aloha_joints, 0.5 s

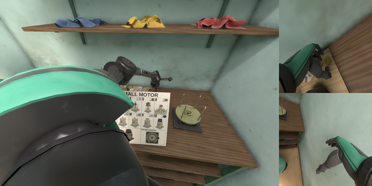R joints 116 105 -61 127 -72 100 -161, 259 -376 481, 0 0 -100, 99 14 0, 96, tips 15 -12 123, 21 106 124, 4 106 125, -13 107 122, -28 104 102. L joints 79 53 -116 46 72 -36 65, 563 591 40, 1 0 -100, -66 -75 -1, 29, tips 16 -16 107, 16 -78 107, 6 -43 75, -10 -40 66, -22 -39 60. Torso joints 415. Base. Head 57 39. Camera 50 72 586, 42 65 -63, 84 -55 -1
[1.373, 0.922, -2.027, 0.797, 1.254, -0.620, 1.143, 0.31, 0.016, -0.016, 0.107, 0.016, -0.078, 0.107, 0.006, -0.043, 0.075, -0.010, -0.040, 0.066, -0.022, -0.039, 0.060, 2.019, 1.829, -1.063, 2.213, -1.262, 1.751, -2.812, 1.00, 0.015, -0.012, 0.123, 0.021, 0.106, 0.124, 0.004, 0.106, 0.125, -0.013, 0.107, 0.122, -0.028, 0.104, 0.102, 0.415, 0.000, 0.000, 0.000, 0.993, 0.681]

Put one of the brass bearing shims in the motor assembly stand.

[1.353, 0.913, -1.999, 0.733, 1.310, -0.608, 1.058, 0.31, 0.016, -0.015, 0.108, 0.016, -0.078, 0.107, 0.006, -0.043, 0.075, -0.010, -0.040, 0.067, -0.021, -0.038, 0.060, 2.019, 1.830, -1.064, 2.213, -1.262, 1.751, -2.813, 1.00, 0.015, -0.012, 0.123, 0.021, 0.106, 0.124, 0.004, 0.106, 0.125, -0.013, 0.107, 0.122, -0.028, 0.104, 0.102, 0.415, 0.000, 0.000, 0.000, 0.992, 0.681]
